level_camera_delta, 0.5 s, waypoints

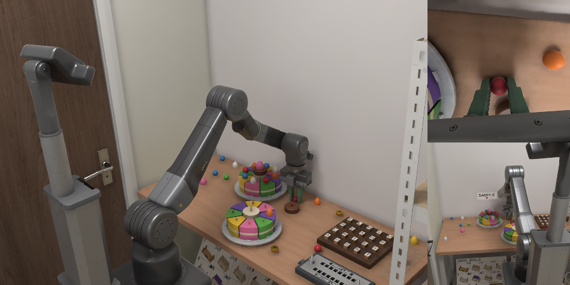R 245 984 1610, 0 100 0, 78 0 -62, 23. Base. Camera 999, -3 41 91, 100 7 0

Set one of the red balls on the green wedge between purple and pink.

R478442467500490500477
